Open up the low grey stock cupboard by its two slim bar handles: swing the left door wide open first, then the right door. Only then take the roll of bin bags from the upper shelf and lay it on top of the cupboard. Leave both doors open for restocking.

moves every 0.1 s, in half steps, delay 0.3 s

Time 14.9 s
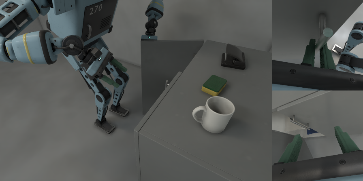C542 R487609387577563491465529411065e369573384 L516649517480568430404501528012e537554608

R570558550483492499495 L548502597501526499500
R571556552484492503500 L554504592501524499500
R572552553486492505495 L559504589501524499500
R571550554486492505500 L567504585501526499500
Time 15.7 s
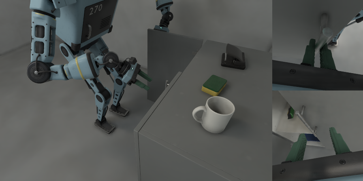C542 R517634410579559485477506403045e400608406 L537649559452568444424500565012e534545614

R507504505
hold
L500500500
L506494503
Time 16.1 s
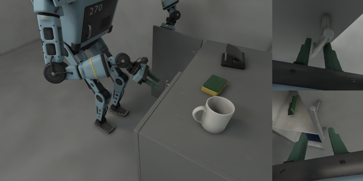C542 R525639416578560485481500402045e406610410 L545650567448568449431500572030e536547611

L511488509
L519476518
L526466525
L526466525
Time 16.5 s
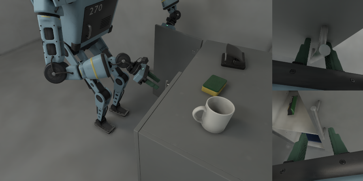C542 R525639416579560485481500402045e406610410 L545649568448568449430500572030e535546612

L520474519
L512486511
L504494504
hold
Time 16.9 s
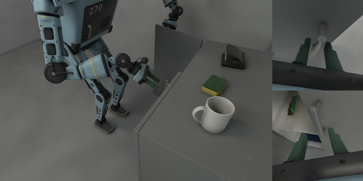C542 R525639416579560485481500402045e406610410 L550642573448569449430500572030e533544614

hold
hold
R509508498
R523518495501498501495
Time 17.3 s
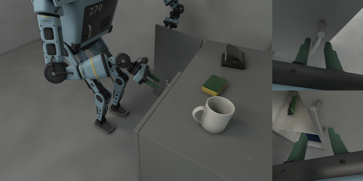C542 R525639416578560485481500402045e406610410 L551641573448569449430500572030e533544615

R536528492
R544536489501500501495
R543536491
R537532490500500503495
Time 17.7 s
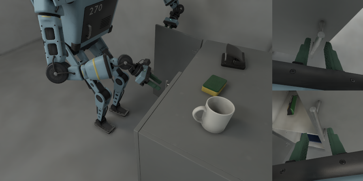C542 R529643414578561486482500402040e410610410 L551641573448569449430500572030e533544615

R529524493
R520514495500500500470
R509508498
hold
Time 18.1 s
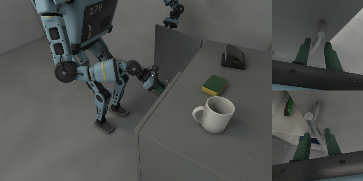C542 R538650413577562486482500402030e419611412 L551641573448569449430500572030e533544615

hold
hold
R497502506 L500486500497498500500
R487502509503496500500 L501462501494496500500
R468502518503492500500 L501430501490490501500
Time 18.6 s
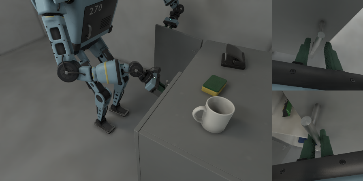C542 R539650412577561485482499402012e420611412 L551641573448569449430500572030e533544615

R446502527503488500500 L500404497487486504500
R426502532501486501500 L501388489483482505500
R413502533501484501500 L502384479480480505500
R407502528501482501500 L504388466480478508500
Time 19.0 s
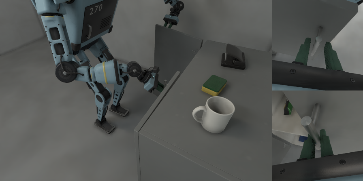C542 R534651414578561489486499401012e413610410 L551630573451565443426504567030e524539622

R405502524501482501500 L505392452477476510500
R407502517501482501500 L507404434478472512500
R405502511501482501500 L510418416478470515500
R403502507501482501500 L510438401481472515500
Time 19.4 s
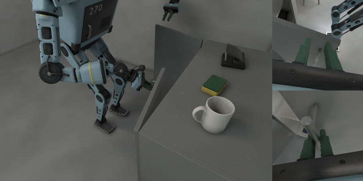C542 R515651420579561499499499400012e395606404 L552606568459555427417509554030e512535629

R404502501501482501500 L514458393484472515500
R405502494501482501500 L514478387488472516500
R406502488501482501500 L511494387491472517500
R406502483501484501500 L508506387495474515500
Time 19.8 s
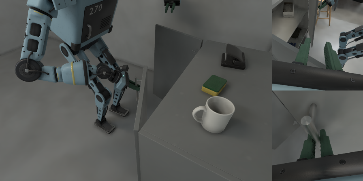C542 R495651422578561510513500401012e379593395 L554590549471540413406507534030e510535629

R406502477500484503500 L508516387499476514500
R408504470500482503500 L510526389504476513500
R411504465500482503500 L510532391506476513500
R414504459500484503500 L508538393509476513500
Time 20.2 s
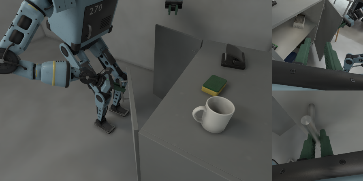C542 R474650419576561522528500404012e368575386 L557589525485532406401498515030e520537625

R417504454500484503500 L507542394511476512500
R419504447500484503500 L507546394514476512500
R422504441500484503500 L505548395515474511500
R425504435500484503500 L505550398519474509500
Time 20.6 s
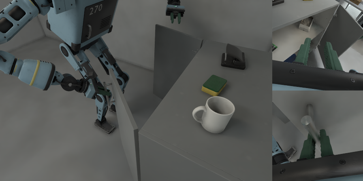C542 R455650412572561533541500409012e366557379 L559596501498535407401488498030e535542613

R431506430500484503500 L502556401522474510500
R436506426499484501500 L502554404524472508500
R442506421499484501500 L499552412526470508500
R446506417499482501500 L498546423529472506500
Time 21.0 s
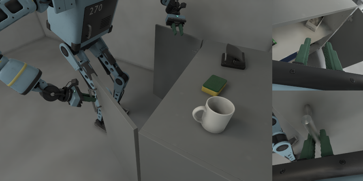C542 R438650400567560543554500416012e366547376 L560606479511546412404481478030e550545592

R452506411497484503500 L496542433528472504500
R459506410497484503500 L493536444528472504500
R466506409497486503500 L492528456530474503500
R473506411496488501500 L492520464530474500500
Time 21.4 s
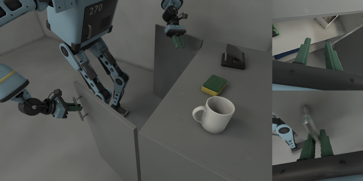C542 R424650385560560553566500425012e367547376 L560616461525563426413483455030e559546566

R480506415496492501500 L490514474530474500500
R489504434496496501500 L489508485524478500500
R498504456496502501519 L492502494516484499500
R504502478496504501500 L497500500508492500500
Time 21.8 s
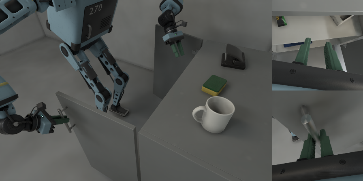C542 R414650367553561560575500434012e369555376 L558621452537577448424493435030e560544544

R505502490 L500500500
R500500497497502500500
hold
R495494494
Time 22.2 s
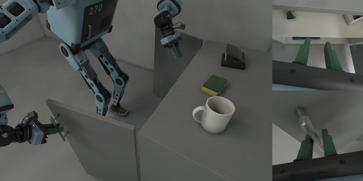C542 R412650360551562559576500435031e370558376 L557622451542582460431500428030e559544538

R489488488
R484484477500504503500
R479482465500506506500
R458482465500512508500
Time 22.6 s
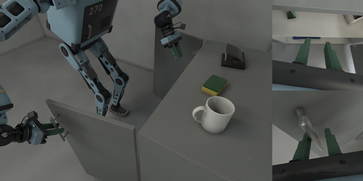C542 R412649359552563558575499434030e370557376 L557622451542582460431500428030e559544538

R430484477499520514500
R416490506498524513500
R417504540498526507500 L500500500
R423518564499528501500
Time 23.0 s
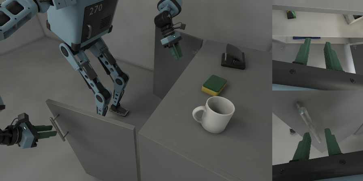C542 R404646352553566554570502429030e368553376 L557622451542582460431500428030e559544538

R430526572497530497500
R437530571499530493500
R444534567499532490500
R455536554499534487500
